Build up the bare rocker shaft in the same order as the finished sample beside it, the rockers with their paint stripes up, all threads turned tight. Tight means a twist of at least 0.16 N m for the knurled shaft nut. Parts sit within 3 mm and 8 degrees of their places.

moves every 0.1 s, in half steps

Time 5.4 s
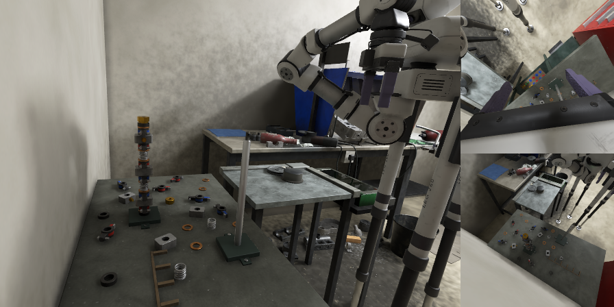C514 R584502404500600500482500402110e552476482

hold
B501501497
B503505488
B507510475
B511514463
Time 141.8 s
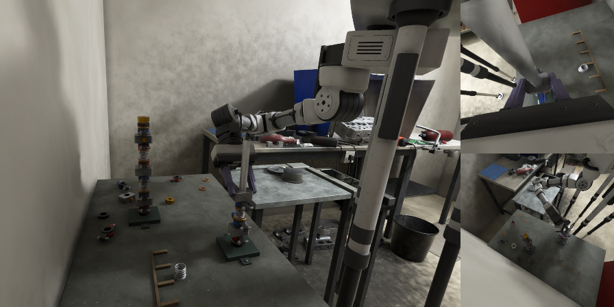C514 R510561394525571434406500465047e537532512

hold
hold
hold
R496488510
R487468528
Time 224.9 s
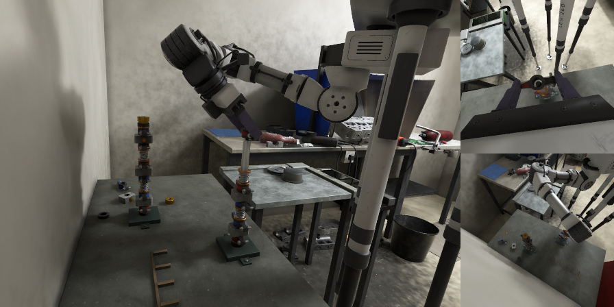C514 R512523397566571526536501407067e497478468

R500512500
R500514500
R500518500
R500530500
R499542502
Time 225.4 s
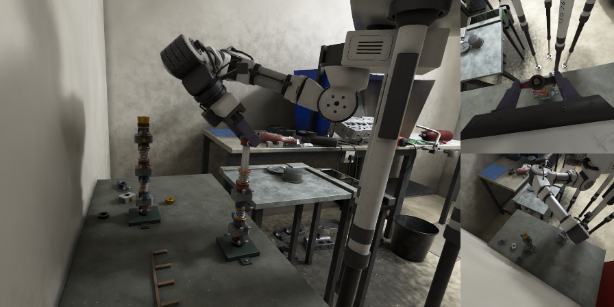C514 R511529397566571526536501407067e496481468

R500556500e493530500
R502564501e494526501
R502552501
R500534500
R499520502
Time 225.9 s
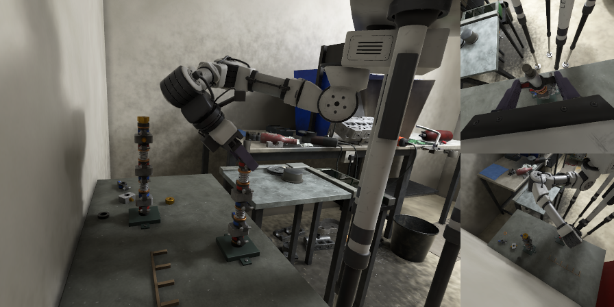C514 R511542397566571526536501407067e494488468

R499512502
hold
hold
R502506501500500500519
hold
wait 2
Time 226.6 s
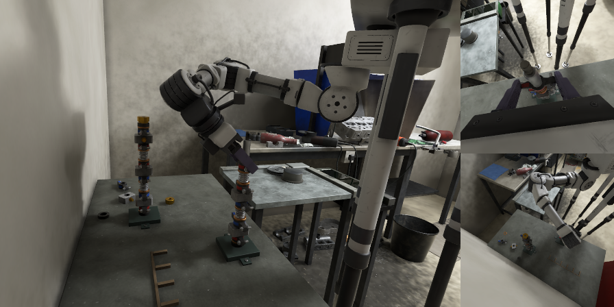C514 R511543397566571526536500407067e494488468

hold
R500500500
hold
hold
R489488495e501478491
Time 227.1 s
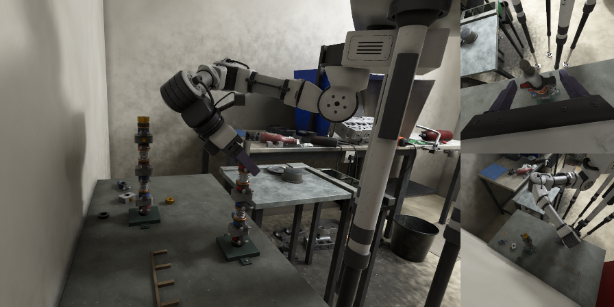C514 R512544397566571526536501407086e494489468

R471466489e504448479
R461454483500502500500e503452476
R458456481499510502500e502472485
R460464484498518503479
R467474489499528506500
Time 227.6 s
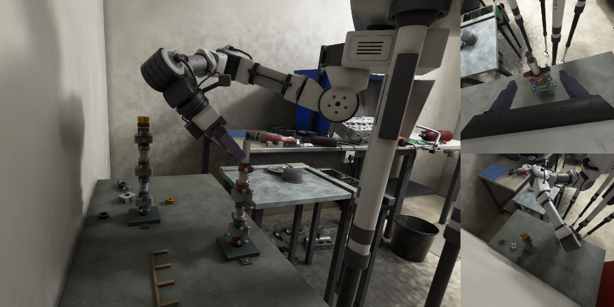C514 R502534393566572521530500405086e495479464

R475480491499534506500
R478480493499538506500
R480480494500538507500e520474532
R482482496500538507500
R483482497500536507500
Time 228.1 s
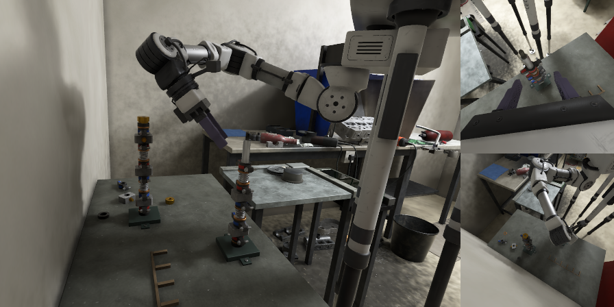C514 R496528392565576498496501400065e499474472

R485482498500536507500e519498541
R484482499500538507500e518506542
R484482499500538507500e521502542
R486480500503538507500e519508538
R486480500503538507500e520504536
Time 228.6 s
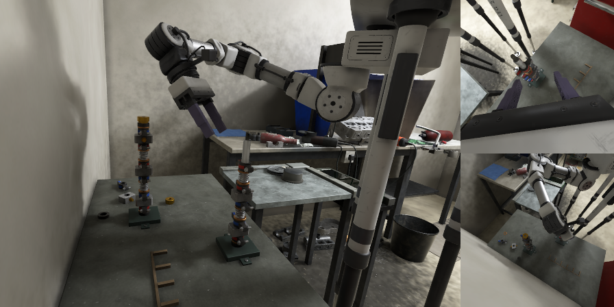C514 R492523391555580478462501407065e505474482

R486482500503536507500
R486482500503536507500e521496530
R486480500503538507500e521502530
R485480502503538507500e523492527
R483478504504536505500e518498523
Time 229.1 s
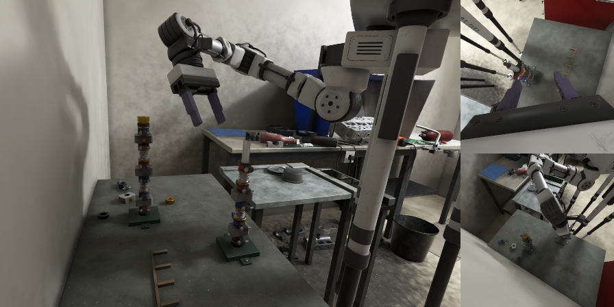C514 R488518392540584464433500426065e511473490

R483478504505536503500e518494521
R482478503507538504500e520488517
R483476504506536506500e518490516
R482474505504532505500e512502515
R482476505503526502500e504510509
